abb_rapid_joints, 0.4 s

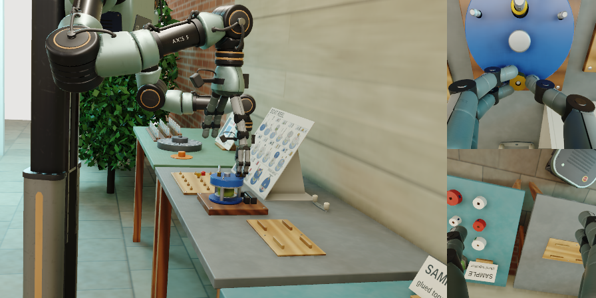R joints 0 54 125 59 -108 -91, 383 -370 349, 3 0 -100, -50 87 -1, 126, tips 0 -75 146, 12 74 147, -12 74 147. L joints 2 14 92 14 -94 -75, 426 318 124, -1 0 -100, -25 97 0, 9, tips 0 13 144, 12 -12 146, -12 -15 145. Torso joints 930. Base. Camera 407 -1477 519, -2 98 -18, 100 4 7
T_ROB_R: MoveAbsJ [0.1,54.2,125.1,58.8,-108.3,-90.6], vmax, fine, tool0;
T_ROB_R: g_MoveTo 126.1;
T_ROB_R: Set_thumb [0.0,-74.9,145.6];
T_ROB_R: Set_index [11.5,73.7,146.7];
T_ROB_R: Set_middle [-11.5,73.7,146.7];
T_ROB_L: MoveAbsJ [1.8,13.7,91.6,13.7,-93.7,-75.4], vmax, fine, tool0;
T_ROB_L: g_MoveTo 9.3;
T_ROB_L: Set_thumb [0.0,12.5,144.4];
T_ROB_L: Set_index [11.5,-12.3,145.7];
T_ROB_L: Set_middle [-11.5,-15.4,145.3];
Set_torso [929.9];
Set_base [0.0,0.0,0.0];

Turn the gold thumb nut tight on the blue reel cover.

T_ROB_R: MoveAbsJ [0.0,54.3,125.1,58.8,-108.2,-90.6], vmax, fine, tool0;
T_ROB_R: Set_index [11.5,73.6,146.8];
T_ROB_R: Set_middle [-11.5,73.6,146.8];
T_ROB_L: MoveAbsJ [2.0,13.7,91.5,13.9,-93.5,-93.4], vmax, fine, tool0;
T_ROB_L: g_MoveTo 0.0;
T_ROB_L: Set_thumb [0.0,-6.4,134.4];
T_ROB_L: Set_index [11.5,2.5,139.1];
T_ROB_L: Set_middle [-11.5,-2.2,140.2];
